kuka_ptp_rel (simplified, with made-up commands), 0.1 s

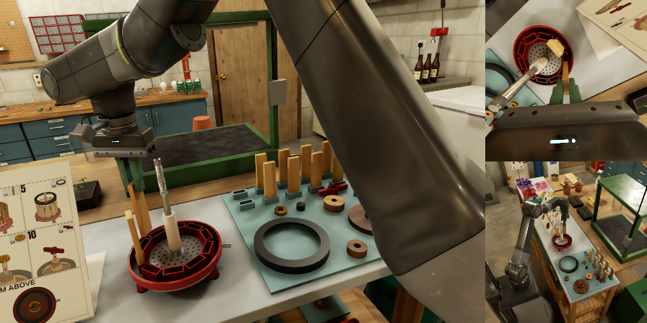R joints -41 45 58 0 77 -112, 565 354 197, 0 0 -100, 45 89 0, 11. Torso joints 514. Base. Camera -14 273 471, 88 -24 -41, -29 -96 -7

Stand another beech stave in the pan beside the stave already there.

PTP_REL {A1 -0.53, A2 -0.30, A3 0.96, A4 0.01, A5 -0.65, A6 0.53}
GRIP(0.0)
